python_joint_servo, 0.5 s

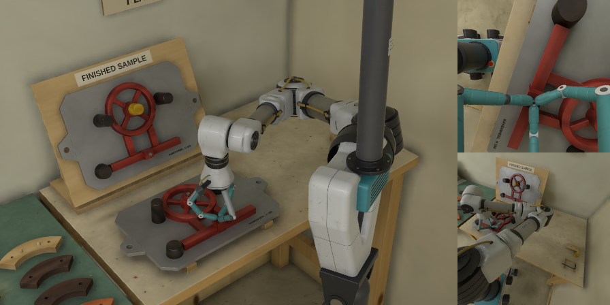R joints 76 38 -78 140 82 -101 129, 389 -56 46, 0 0 -100, 87 -49 1, 5, tips 0 -8 167, 8 5 167, -8 5 167. Torso joints 334. Base. Camera -320 1039 1141, 44 -71 -55, -86 -51 -2
arm.servo_j([1.330, 0.660, -1.366, 2.436, 1.433, -1.767, 2.256])
arm.gripper.move(0.005)
arm.move_thumb(0.000, -0.008, 0.167)
arm.move_index(0.008, 0.005, 0.167)
arm.move_middle(-0.008, 0.005, 0.167)
torso.move(0.334)
base.move(0.000, 0.000, 0.000)

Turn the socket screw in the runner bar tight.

arm.servo_j([1.309, 0.655, -1.345, 2.438, 1.429, -1.786, 2.728])
arm.gripper.move(0.000)
arm.move_thumb(0.000, -0.003, 0.164)
arm.move_index(0.000, 0.001, 0.162)
arm.move_middle(-0.002, -0.001, 0.163)
